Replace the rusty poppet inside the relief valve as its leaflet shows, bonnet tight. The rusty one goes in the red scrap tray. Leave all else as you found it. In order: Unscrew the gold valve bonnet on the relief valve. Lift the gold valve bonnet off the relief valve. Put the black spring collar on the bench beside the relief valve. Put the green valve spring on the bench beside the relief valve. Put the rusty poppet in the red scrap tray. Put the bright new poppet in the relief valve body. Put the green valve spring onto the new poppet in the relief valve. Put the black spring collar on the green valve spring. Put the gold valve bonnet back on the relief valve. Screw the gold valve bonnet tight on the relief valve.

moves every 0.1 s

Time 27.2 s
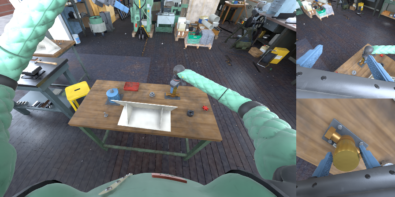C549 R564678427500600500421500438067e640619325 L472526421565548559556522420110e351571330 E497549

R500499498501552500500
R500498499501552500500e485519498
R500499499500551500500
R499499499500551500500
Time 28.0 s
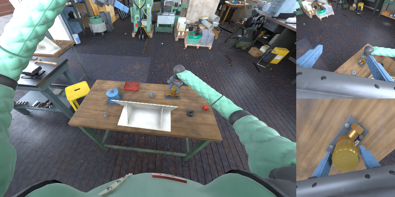C549 R564678427500600500438500578067e632634320 L472526422565548559556522420110e352571330 E497549

R500499498500547499500
R500499498500530499500
hold
hold
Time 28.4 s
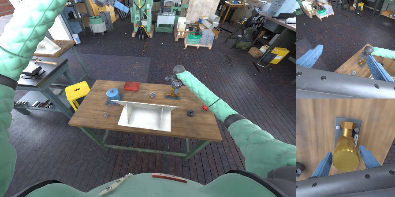C549 R564678427500600500478500598067e628638319 L472526422565548559556522420110e352571330 E497549

hold
R500498499501500500476
hold
R500498499500500500500
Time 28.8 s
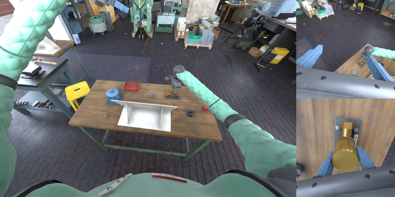C549 R564678427500600500478500598053e628638318 L472526422565548559556522420110e352571330 E497549

hold
R500498499500488500500
R500498499500468500500
R500498499499454500500
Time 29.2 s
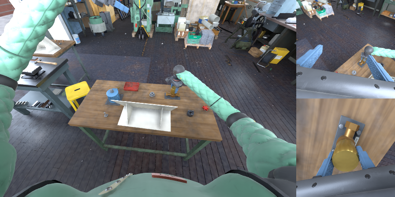C549 R564678427500600500448500586053e630636319 L472526421565548559556522420110e352571330 E497549

R501498499499449500500e505484512
R501498499499449500500
R501498499499449500500
R500498499500449500500
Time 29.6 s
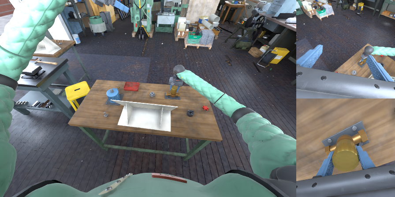C549 R564678427500600500403500525053e636628322 L472525422565548559556522420110e352571330 E497549

R501498499500449500500
R501498499500449500500
R501498499500449500500
R501498499500450499500
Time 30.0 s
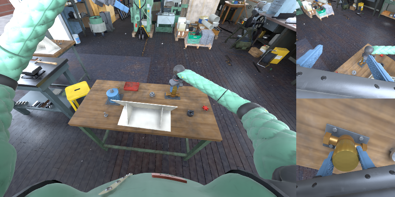C549 R564678427500600500413500450053e640620325 L472525422565548559556522420110e352571330 E497549

R501498499500449499500
R501498499500449499500e496490510
R501498499500449499500
R501498499500449499500
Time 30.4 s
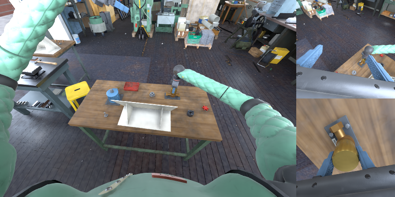C549 R564678427500600500473500404053e642615327 L472526422565548559556522420110e352571330 E497549

R501498499500450499500
R501498499500449500500
R501498499500450500500
R501498499500449500500
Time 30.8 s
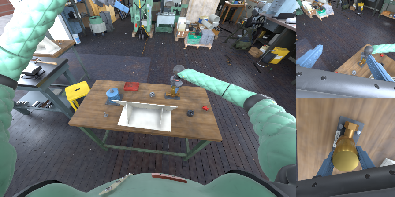C549 R564678427500600500548500412053e644609329 L472526422565548559556522420110e352571330 E497549

R501498499500450500500
R501498499500449500500
R501498499500449500500
R501498499500449500500
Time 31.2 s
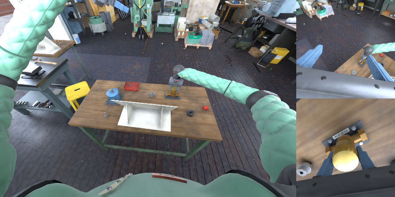C549 R564678427500600500596500471053e645604331 L472526422565548559556522420110e352571330 E497549

R501498499500449500500
R501498499500449500500
R501498499500450500500
R501498499500460500500
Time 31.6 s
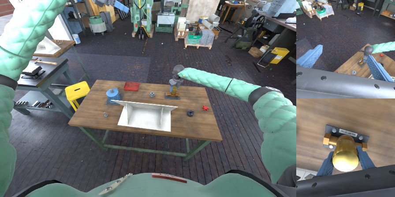C549 R564678427500600500590500544053e646599332 L472526421565548559556522420110e352571330 E497549

R501498499500481500500
hold
hold
R501498499500500500515
R501498499500500500513
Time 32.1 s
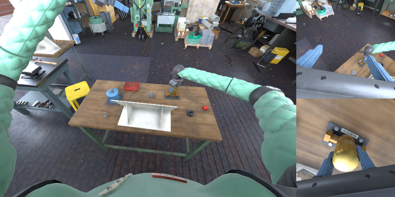C549 R564678427500600500585500553053e646598333 L472526421565548559556522420110e352571330 E497549

hold
hold
R500499499500504500500
R499499499500522500500e490511503
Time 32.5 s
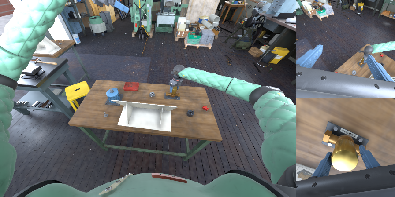C549 R564678427500600500588500547066e646598333 L472526421565548559556522420110e351571330 E497549

R499499499500541500500
R499498499500550500500
R500498499500551500500
R500499499500550499500
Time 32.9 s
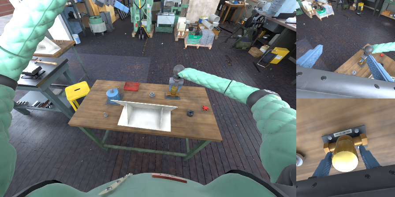C549 R564678427500600499597500475066e645603331 L472526421565548559556522420110e351571330 E497549

R500498499501551499500
R499498498501550500500
R500499499500551500500
R500499499500550500500
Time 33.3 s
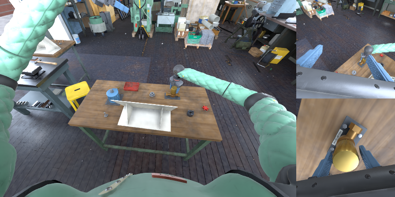C549 R564678427500600500552499415066e644607330 L472526421565548559556522420110e351571330 E497549

R500499499501551500500
R500498499501551500500e489517499
R500498499500551500500
R500499498500551500500
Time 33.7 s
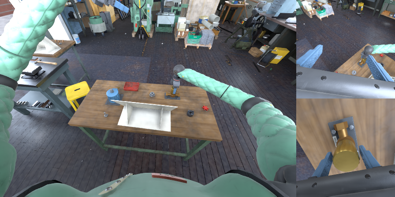C549 R564678427500600500477500403066e643613328 L472526421565548559556522420110e351571330 E497549

R500499499500550500500
R499499499501550500500
R500499499500551499500
R500498499500550499500
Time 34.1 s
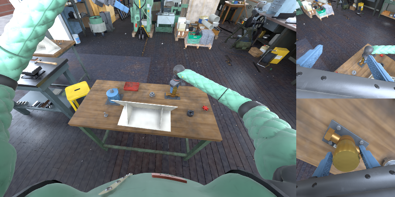C549 R564678427500600500416500446066e641618326 L472526421565548559556522420110e351571330 E497549

R500498499501551500500e485519499
R500499498501551500500
R500499499500551500500
R500498499500551500500
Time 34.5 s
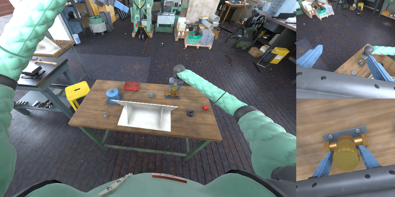C549 R564677427500600500402500521066e637625323 L472525421565548559556522420110e351571330 E497549

R499499499500551500500
R499498499500550499500
R500499499500551499500e480519499
R500499499500551500500
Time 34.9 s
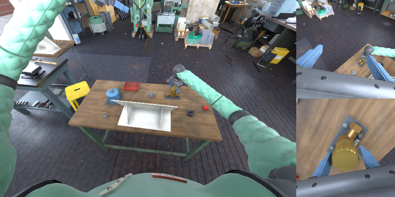C549 R564677427500600500444500583066e633632321 L472525422565548559556522420110e352571330 E497549

R500499498500546500500
R501498499500529499500
R500499499500511499500
hold
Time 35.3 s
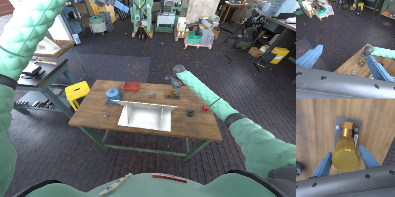C549 R564677427501600500477501597066e629637319 L472525422565548559556522420110e352571330 E497549

hold
R500498499501499500476
hold
hold
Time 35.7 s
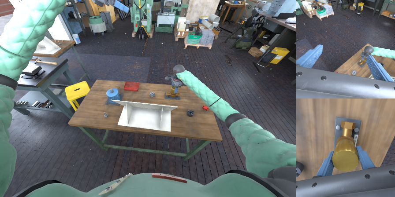C549 R564677427501600500476500597053e629637319 L472525422565548559556522420110e352571330 E497549

hold
R500499499500497500500
R500499499500479500500
R500498499500459500500
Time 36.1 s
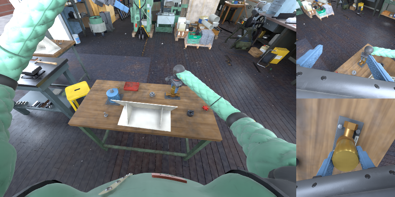C549 R564677427501600500456500590053e631635320 L472525422565548559556522420110e352571330 E497549

R500498499499451500500e504484511
R500498499499448500500
R500498499499449500500
R500497499499449500500
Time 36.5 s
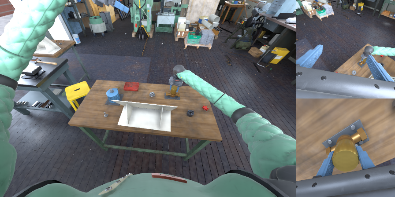C549 R564678428500600501406500533053e636628322 L472526422565548559556522420110e351571330 E497549

R501497499499448500500
R501497499499450500500
R501497499500450500500
R500497499500450500500e498489510
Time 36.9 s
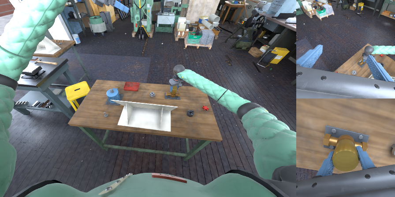C549 R564677427500600500409500458053e640620325 L472526422565548559556522420110e352571330 E497549

R500496499500449500500
R500496499500450500500
R501496499500450500500
R501496499500450500500
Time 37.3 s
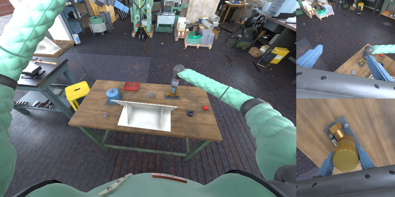C549 R564677427500600500464500407053e642615327 L472526421565548559556522420110e351571330 E497549

R501496499500450499500
R500495499500448499500
R500495499500449500500
R501495499500449500500
